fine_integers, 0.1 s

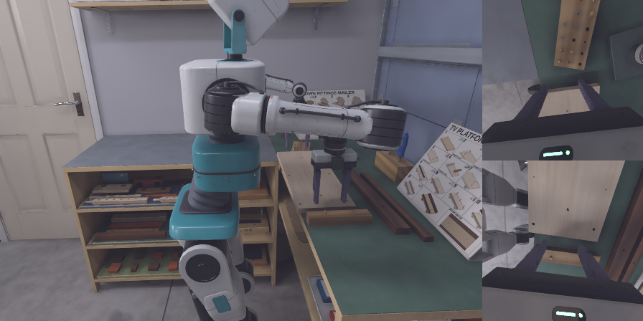R 370 0 62, 1 0 -100, 100 3 1, 80. L 357 496 87, 0 0 -100, 100 3 0, 81. Base. Camera 71 -866 542, 1 93 -36, 100 -2 -2
37044,39,6210,21888,22507,92,7964,35741,49641,8674,-21905,-22477,-4,8052,0,0,0

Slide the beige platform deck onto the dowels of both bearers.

37045,39,4810,21894,22500,93,7964,35742,49641,7474,-21910,-22473,0,8052,0,-2,-4
